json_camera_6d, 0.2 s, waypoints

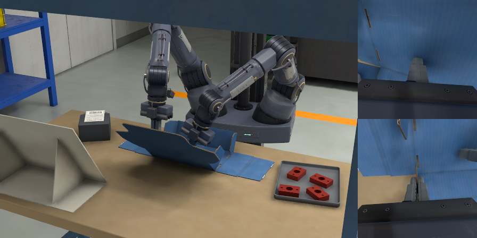R -85 62 1852, -5 96 27, 88 17 -44, 3. L 34 127 1850, -35 84 42, 81 50 -32, 0. Base. Camera 860, -1 -92 -39
{"right": {"position": [-0.085, 0.062, 1.852], "rotation": [0.467, -0.219, 0.857, 0.883, 0.169, -0.438], "gripper": 0.003}, "left": {"position": [0.034, 0.127, 1.850], "rotation": [0.470, -0.225, 0.853, 0.809, 0.496, -0.315], "gripper": 0.000}, "base": [0.000, 0.000, 0.000]}

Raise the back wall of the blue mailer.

{"right": {"position": [-0.072, 0.067, 1.879], "rotation": [0.458, -0.195, 0.867, 0.887, 0.167, -0.430], "gripper": 0.004}, "left": {"position": [0.036, 0.139, 1.852], "rotation": [0.469, -0.223, 0.855, 0.813, 0.487, -0.319], "gripper": 0.000}, "base": [0.000, 0.000, 0.000]}
